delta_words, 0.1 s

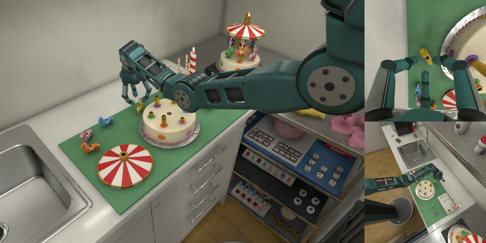R -169 572 788, 4 100 6, 39 4 -92, 36, tips 0 -26 152, 23 13 152, -23 13 152. Base. Camera 654, 2 66 75, 100 -2 0

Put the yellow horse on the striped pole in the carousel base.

R right 1 down 22 tipaway 0 open 1t500500500i500500500m500500500
